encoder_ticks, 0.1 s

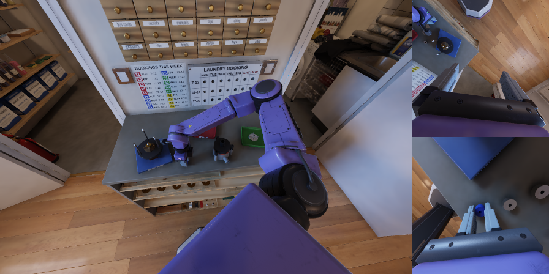R joints 104 49 56 114 67 77 0, 441 -191 16, 0 0 -100, 67 -74 0, 22. L joints 152 -1 14 47 43 -133 61, 540 171 484, 0 0 -100, 0 100 0, 94. Torso joints 779. Base. Head -40 50. Camera 109 -49 630, 49 -41 -77, -64 -77 0
3226,2603,2687,3347,2812,2920,2043,22,3780,2032,2208,2588,2542,536,2737,94,779,0,0,2048,1594,2622

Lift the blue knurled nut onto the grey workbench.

3226,2603,2687,3347,2812,2920,2043,38,3780,2032,2208,2588,2542,536,2737,94,779,0,0,2048,1595,2622
